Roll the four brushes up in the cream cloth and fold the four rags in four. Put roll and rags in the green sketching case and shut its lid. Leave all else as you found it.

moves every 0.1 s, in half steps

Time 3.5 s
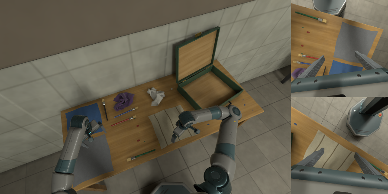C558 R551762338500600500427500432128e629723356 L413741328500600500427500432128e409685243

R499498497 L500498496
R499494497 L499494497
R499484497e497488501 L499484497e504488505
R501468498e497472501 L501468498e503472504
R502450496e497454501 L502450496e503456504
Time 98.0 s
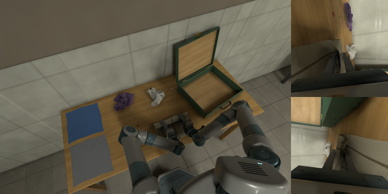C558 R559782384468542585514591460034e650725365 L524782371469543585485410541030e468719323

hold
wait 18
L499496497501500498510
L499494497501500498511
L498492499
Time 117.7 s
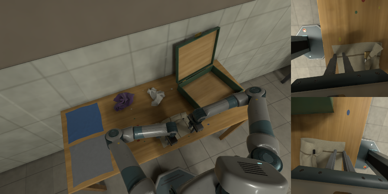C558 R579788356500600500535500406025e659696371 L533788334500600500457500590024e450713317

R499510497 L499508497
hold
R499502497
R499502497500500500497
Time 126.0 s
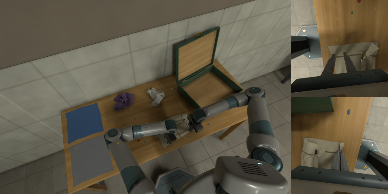C558 R579789356500600500535500406002e659697371 L531787338500600499457501590034e450712317

L498512499
L499510497
L498506499
hold
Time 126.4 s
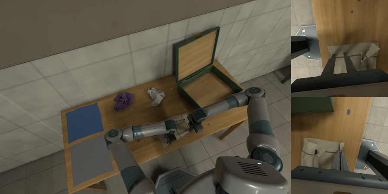C558 R579789356500600501535500406002e659697371 L531788338500600499457501590034e450713317

hold
L499502497500500500493
hold
L499502497
hold
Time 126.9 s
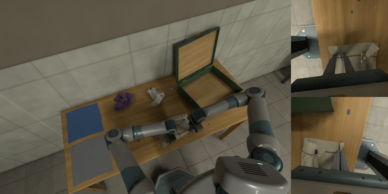C558 R579789356500600500535500406002e659697371 L531788338500600500457500590027e450713317

L499502497500500500496
hold
L499502497500500500493
hold
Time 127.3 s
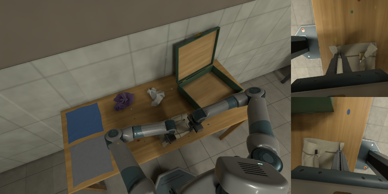C558 R579789356500600500535500406002e659697371 L531788338500600500457500590017e450713317

L499502497500500500496
hold
L499502497500500500495
hold
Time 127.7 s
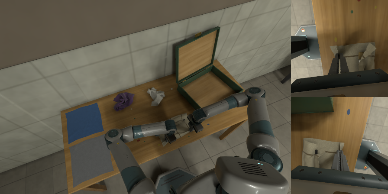C558 R579789356500600500535500406002e659697371 L531788338500600500457500590007e450713317

L499502497500500500497
hold
hold
hold
L499502497500500500497
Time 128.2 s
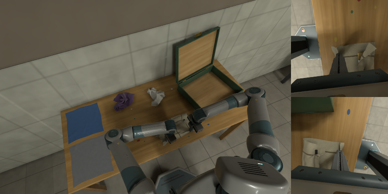C558 R579789356500600500535500406002e659697371 L531788338500600500457500590002e450713317

hold
R501500498
R500492500 L498492499500500500504
R498478504 L497480501
R496462507 L494464506
R493448512 L492452510
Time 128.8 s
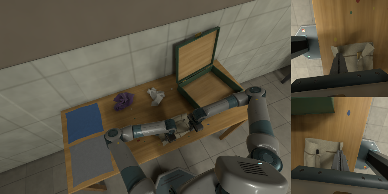C558 R579786357500600500535500406002e659696372 L531786339500600500457500590002e449711317

R492442518 L490450518
R488444526 L490450522
R486448533 L488456530
R483454539 L486460533
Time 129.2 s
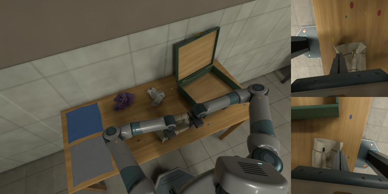C558 R578777361500600500535500406002e659690373 L530778342500600500457500590002e448706318

R482458545 L483464539
R481460547e485466510 L483466539
R480462548500502500500e488470509 L482468541
R480466548 L483470543
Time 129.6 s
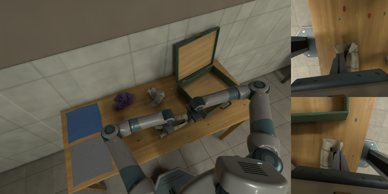C558 R575771369500600500535500406002e657685374 L527773349500600499457501590002e448702319

R478474552 L480478548
R479482555 L478484552e499476506
R478488556 L479488555e502482505
R477490558 L478490556e503484506
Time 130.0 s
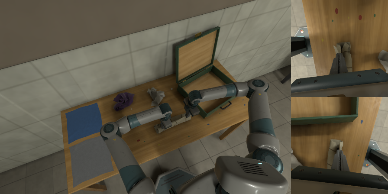C558 R571768378500600500535499406002e654683375 L524770358500600499457501590002e448698320

R477494558 L479496555
R477502558 L477502554
R478510556 L478508552
R479516555 L479512550
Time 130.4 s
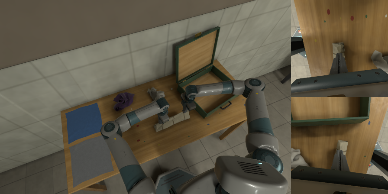C558 R568768388500600499535499406002e650683377 L520770367500600499457501590002e449697321

R482524549 L481520547
R482532545 L484528541
R484542537 L485536535
R487548532e469524506 L487542532
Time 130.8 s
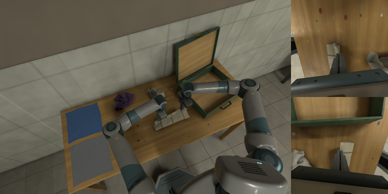C558 R565773396500600499535499406002e645686378 L517774374500600499457501590002e451699322

R491554525e473528503 L490546522
R494556515e478528502 L493550512
R496552507 L497546505
R497542501 L498540499
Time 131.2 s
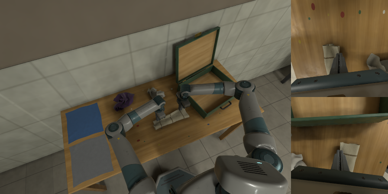C558 R563782399500600500535500406002e642690378 L516782378500600499457501590002e453703322

R498526499 L498524499
R499514497
L499504497
hold
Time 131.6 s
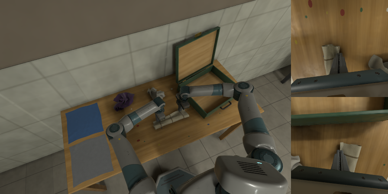C558 R563786399500600500535500406002e642692378 L516786378500600499457500590002e453705322

hold
hold
hold
R499502497 L499502497
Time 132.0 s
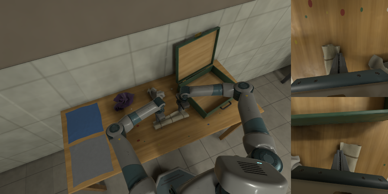C558 R563786399500600500535500406002e642693378 L516786378500600500457500590002e453705322

R499506497 L499506497
R499508497 L499508497
R501508498500500500510 L498508499500500500510
R500506500500500500508 L497506501500500500508
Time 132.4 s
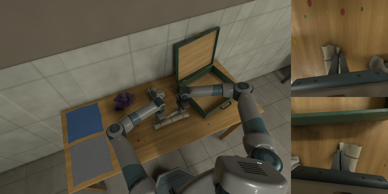C558 R563787399500600500535500406012e641693378 L516787378500600499457500590012e454706322

R499502502500500500503 L498504504501500498503
R495500504 L497500505
R494498506 L496498507
R495498509 L494498511
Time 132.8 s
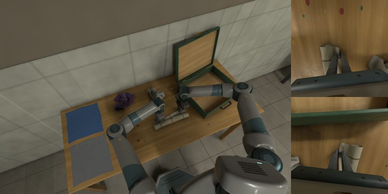C558 R563788400500600500535500406015e641694378 L516788379501600500457501590015e454706322

R495498513 L493498517
R494498515 L491498520
R493498517 L490498522
R493498517 L490498522
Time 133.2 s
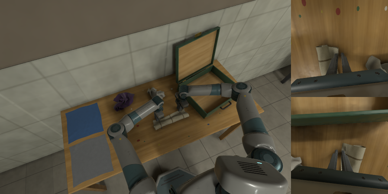C558 R562788403500600500535500406015e639694378 L514788382501600500457501590015e455706322

R491498516 L491498520
R491498516 L491498520
R493498517 L491498520
R494498515 L491498520
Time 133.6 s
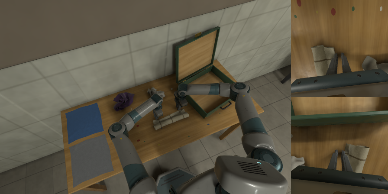C558 R561788406500600500535500406015e637694379 L513788386501600500457501590015e457706323

R495498513 L492498518
hold
hold
hold
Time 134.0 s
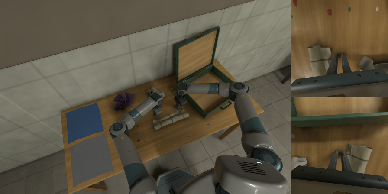C558 R560788408500600500535500406015e636694379 L512788389501600500457501590015e458706324

hold
R496488498500500500503 L500488500500500500503
R496476500500500500509 L500478500500500500510e503484506
R494462499 L500464500
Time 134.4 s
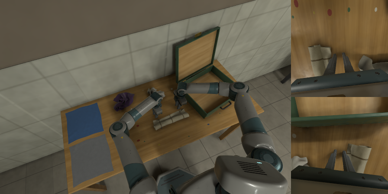C558 R560786408500600500535500406024e636694379 L512786389501600500457501590025e458705324

R494454494500500500513 L502456496500502500512
R494456478 L510456485
R496464461500500500513e505476503 L520464472500504500513
R499474444e509486500 L530474457500506500500
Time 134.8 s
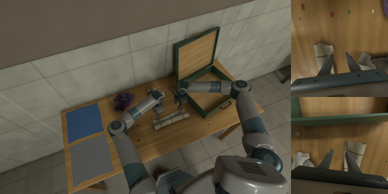C558 R559780404500600500535500406050e637690379 L514780387501600500459500591050e456701325

R499478436500500500514e512488500 L531478451500508500514
R499480431 L533480448500510500500
R499482431500500500508 L534482446500510500508
R500486438 L530486453
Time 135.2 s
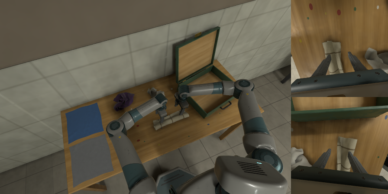C558 R559777394500600500535500406072e640688379 L520777378500600500463500593072e455700324

R498488449 L526488462500506500500
R499492465 L516492475
hold
hold
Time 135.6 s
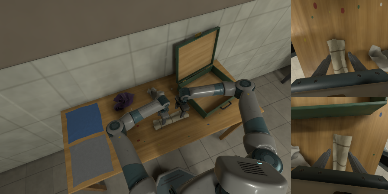C558 R559776389500600500535500406072e641688379 L523776375500600500465500594072e455700324

R499498497
hold
hold
R501502489 L501502489500500500497
R505508482500500500497 L505508482500500500494
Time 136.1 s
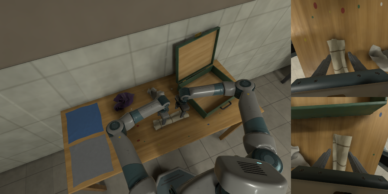C558 R559776388500600500535500406072e641688379 L523776374500600500465500594070e455700324

R509516471 L509516471
R512520466 L510520465
R511524467 L509524466
R507524474 L508526473500500500497e500512496
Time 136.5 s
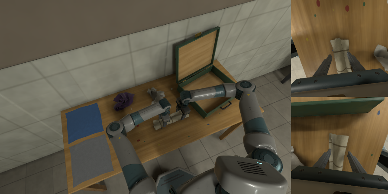C558 R561779384500600500534500406069e643690378 L525779370500600500465500594066e454703323

R503524486 L504526484
R502524492500498500497 L502524492
R500526496 L500524496
R499524497 L499524497
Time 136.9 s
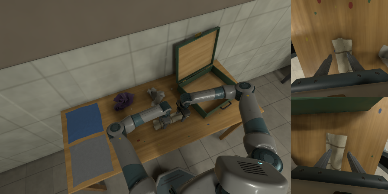C558 R561784382500600500535500406066e643693378 L525784368500600500465500594063e454704323

R498520499 L499520497
R499516497 L499516497
hold
hold
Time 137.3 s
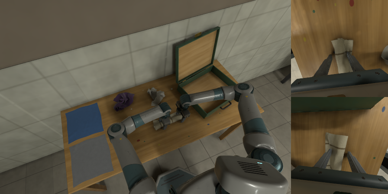C558 R561787382500600500535500406066e643695377 L525787368500600500465500594063e455706322

hold
hold
R497498501500500500496 L498500499500500500496
L499500502
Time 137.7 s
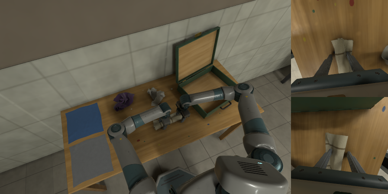C558 R561787382500600500535500406062e643695377 L525787368500600500465500594059e455706322

R496498503500500500496 L498498504500500500496
R498498504 L498498504
R498498504500502500496 L498498504500500500496
L498498504
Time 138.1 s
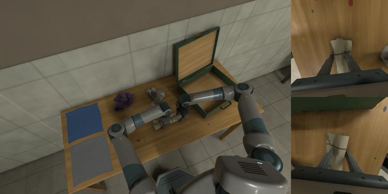C558 R561787383500600500535500406054e642695377 L525787369500600500465500594051e455706322

R497498501500500500496 L497498501500500500496
hold
R498496499501500498496 L498498499500500500497
R499496497
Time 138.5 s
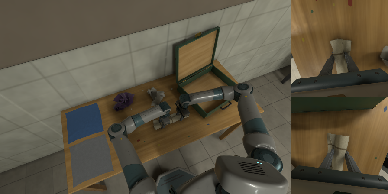C558 R561787384500600499535500406046e642695377 L525787369500600500465500594044e455706323

R499498497500500500497
hold
hold
hold
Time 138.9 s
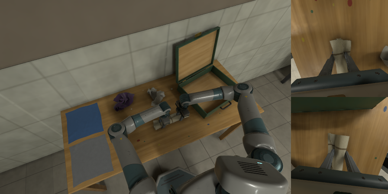C558 R561787383500600499535499406043e642695377 L525787370500600500465500594044e455706323

R499498497502500501496 L499498497501500498496
hold
R499498497501500498496 L499498497500500500496
hold
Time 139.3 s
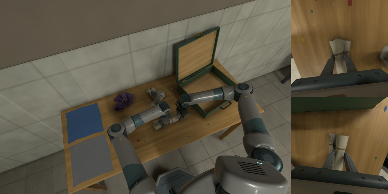C558 R561787383500600500535500406036e642695377 L525787369500600500465500594037e455706322

R499498497500500500496 L499500497500500500496
hold
R501498498500500500496 L499500497500500500496
hold
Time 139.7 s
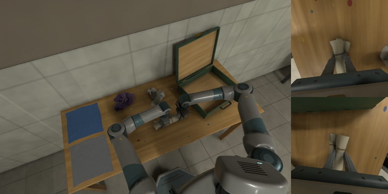C558 R561787383500600500535500406031e642695377 L525787370500600500465500594032e455706322

R498498499500500500496 L500500496500500500496
hold
R498498499500500500496 L500502496500500500496
L501502498
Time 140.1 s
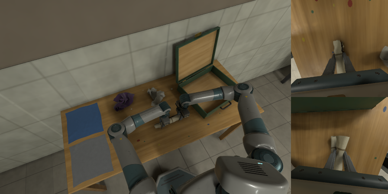C558 R561787383500600500535500406029e642695377 L525786369500600500465500594029e455706323

L501504498500502500496
R498500499500500500506 L501504498500502500506
L499504497500500500506
R499496497 L499502497500500500506
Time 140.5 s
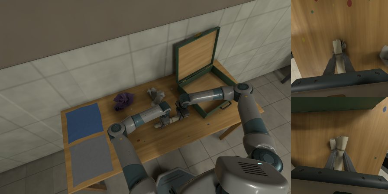C558 R561787383500600500535499406028e642695378 L525786369500600500466500594028e455706323

R501490498502500501506 L499496497
R501480498502502501506 L497486496500500500506
R501470498500502500506e498482504 L497474496
R499464497500500500506e500476504 L497466496
